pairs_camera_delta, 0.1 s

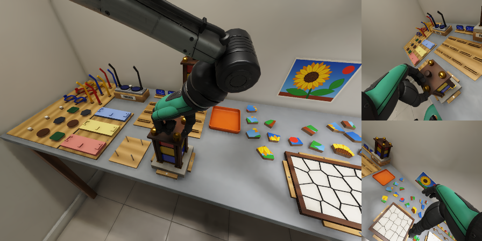R 410 -104 159, 3 73 69, 16 -68 72, 96, tips 15 -12 123, 21 106 124, 4 106 125, -13 107 122, -28 104 102. L -10 26 365, 3 73 68, 89 29 -35, 25, tips 15 -27 124, 24 -66 126, 6 -67 126, -10 -40 66, -21 -39 59. Base. Head 9 33. Camera 460, -3 -73 -68

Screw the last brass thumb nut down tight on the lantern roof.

R: position x=+0 y=+0 z=+0 | L: position x=+0 y=+3 z=+2 rotation rx=-1.2 ry=-18.6 rz=-16.6 grip=+1 thumb thumb_x=+0 thumb_y=+0 thumb_z=+0 index index_x=+0 index_y=+0 index_z=+0 middle middle_x=+0 middle_y=+0 middle_z=+0 ring ring_x=+0 ring_y=+0 ring_z=+0 little little_x=+0 little_y=+0 little_z=-1 | base forward=+0 left=+0 turn_left=+0.0
